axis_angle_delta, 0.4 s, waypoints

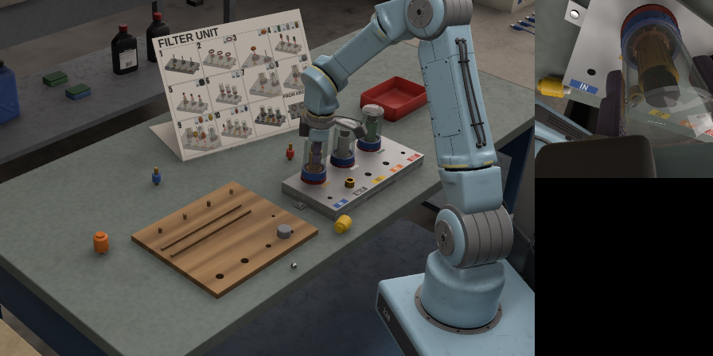R 209 -423 953, 2 -1 -100, -32 -95 0, 51. Base. Camera 802 1040 1918, -26 -80 -55, -96 29 4

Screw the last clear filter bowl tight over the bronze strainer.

position: 1.6 -1.4 -0.1; rotation: -0.01 -0.01 -1.00 51.7; gripper: 4.2
base: 0.0 0.0 0.0
